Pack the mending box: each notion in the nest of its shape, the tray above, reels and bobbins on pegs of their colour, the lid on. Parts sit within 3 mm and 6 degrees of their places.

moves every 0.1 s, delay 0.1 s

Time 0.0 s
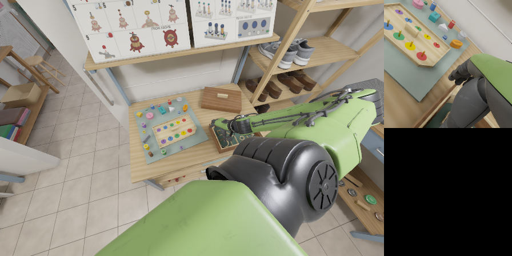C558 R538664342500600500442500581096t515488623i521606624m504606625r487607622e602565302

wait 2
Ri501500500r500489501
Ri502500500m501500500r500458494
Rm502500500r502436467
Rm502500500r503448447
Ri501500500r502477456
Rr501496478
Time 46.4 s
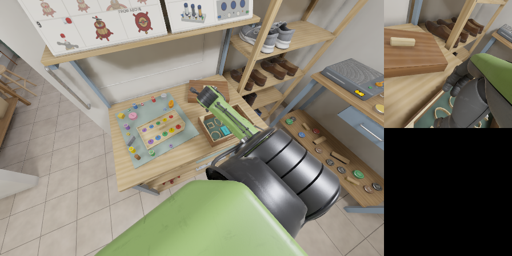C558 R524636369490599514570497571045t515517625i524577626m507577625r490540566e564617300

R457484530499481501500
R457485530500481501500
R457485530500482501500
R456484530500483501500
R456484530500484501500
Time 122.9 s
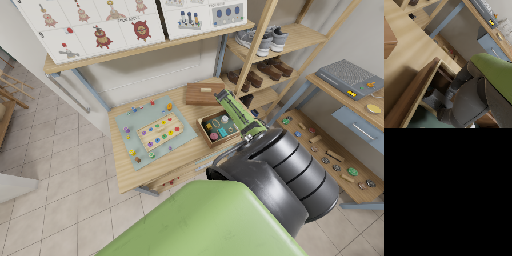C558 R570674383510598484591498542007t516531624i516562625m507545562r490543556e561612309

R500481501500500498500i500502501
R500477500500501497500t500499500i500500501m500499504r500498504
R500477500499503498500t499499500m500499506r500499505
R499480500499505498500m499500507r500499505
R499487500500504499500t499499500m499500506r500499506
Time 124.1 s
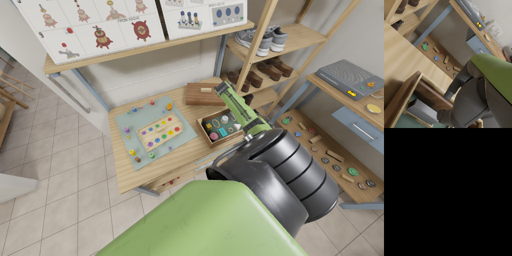C558 R570662383513598483593494537009t515530624i516564626m506543574r490540566e564609311

hold
R500499503499497500500t499491500i499508499
R500499506498492500500t499483500i499516499
R500498509498488500500i499515500
R500498511497485500500
R499498512497483499500
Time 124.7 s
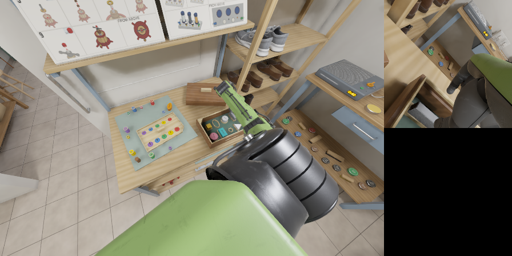C558 R570661386516597482587495548031t514515624i515579625m506543575r490540566e564609311

R499499511496482499500t501499500
R499499511496482498500
R499499511496481497500
R498499510497481497500
R498499509497481496500
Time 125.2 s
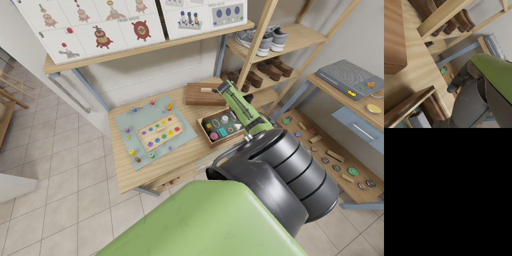C558 R570661392526595481567497575034t515513624i515580626m506543575r490540566e565608312

R498499509497481496500
R499499509497482495500
R499499509497482495500
R498499509498482495500
R498500509498482495500
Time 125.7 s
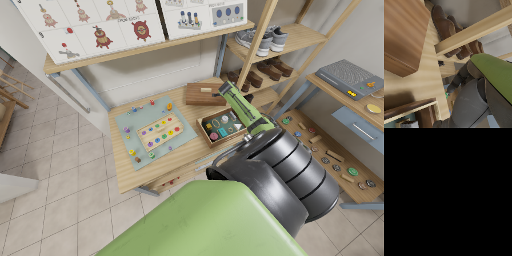C558 R570660397539591487538497592034t515513624i515580626m506543575r490540566e567608311

R498500509498482494500
R499499509499482493500
R498499510499482493500
R498499510499482493500
R498500511500482493500
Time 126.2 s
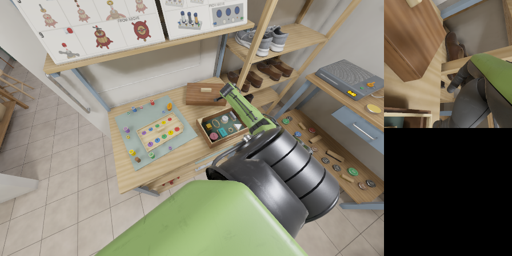C558 R570659402552586499506498600034t515513624i515580626m506543575r490540566e569607309

R499499512501482492500
R500499512501483492500
R500499513501484493500
R500499513502485493500
R499499513502487494500
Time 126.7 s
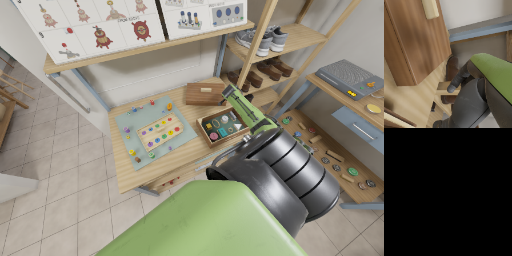C558 R570659410561577519472498596034t515513624i515580626m506543575r490540566e570607309

R500499512502489495500
R499499508
R500499503501498499500
R500499500
hold
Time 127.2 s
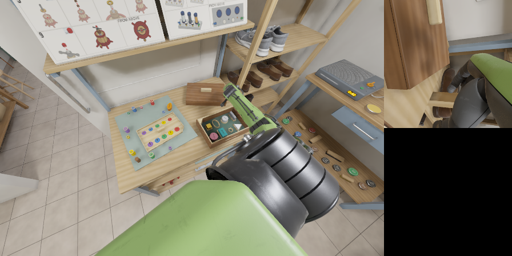C558 R570658414562574527462498593034t515513624i515580626m506543575r490540566e569607310

hold
hold
B500500501
B500500507
B500500515
B500500525
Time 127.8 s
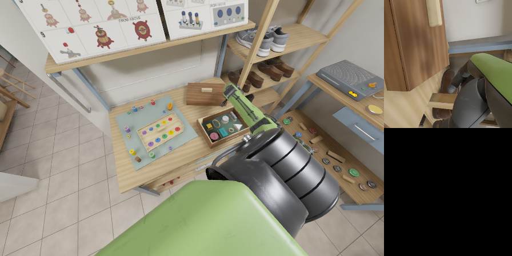C558 R570658414562574527462498593034t515513624i515580626m506543575r490540566e570607309

R498500500 B500500533
B500500541
R498500500 B500500548
R498499500 B500500554
B500500561
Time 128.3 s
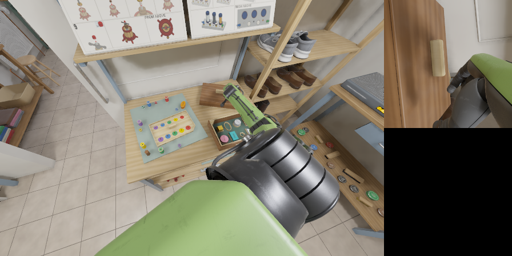C558 R570658414562574527462498593034t515513624i515580626m506543575r490540566e571607309

B500500567
B500500572
R499500500500499500500 B500500576
R499500500 B500500580
R499500500500500500500 B500500582
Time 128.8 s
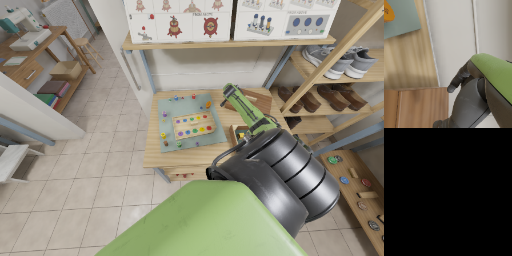C558 R569658414562574527462498592034t515513624i515580626m506543575r490540566e572607308

B500500584
B500500586
B500500587
B500500587
B500500585
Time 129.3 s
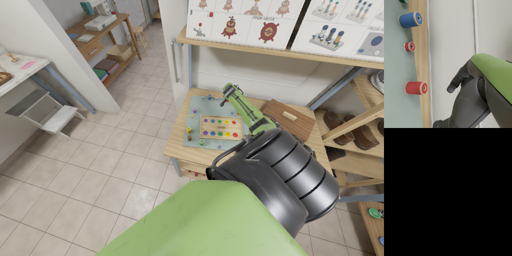C558 R569658414562574527462498592034t515513624i515580626m506543575r490540566e572607308

B500500583
B500500580
B500500576
B500500571
B500500567
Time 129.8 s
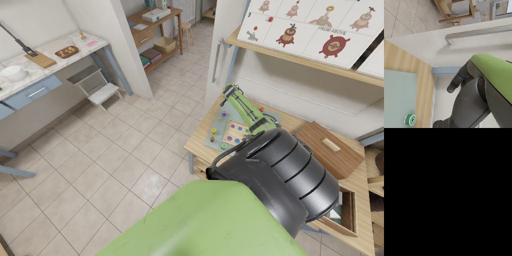C558 R569658414562574527462498592034t515513624i515580626m506543575r490540566e571607308

B500500560
B500500555
R501500499 B500500547
B500500540
B500500532
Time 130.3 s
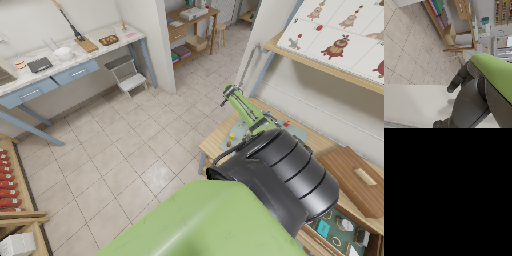C558 R570658414562574527462498593034t515513624i515580626m506543575r490540566e570607309

R501500500 B500500524
B500500516
R502500499
R501499499 B496500502
B487500499
